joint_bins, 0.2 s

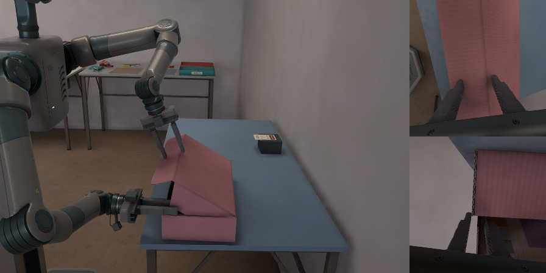R joints 26 44 -87 116 -62 -83 110, 552 -219 120, 100 -6 -1, 6 99 9, 28. L joints 105 11 -118 121 69 -68 25, 533 3 225, 35 0 -94, 94 0 35, 60. Torso joints 818. Base. Camera 620 -1260 752, 2 94 -34, 100 -1 3

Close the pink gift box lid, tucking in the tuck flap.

126 143 124 142 132 130 120 65 128 128 128 128 128 128 128 119 129 128 128 128
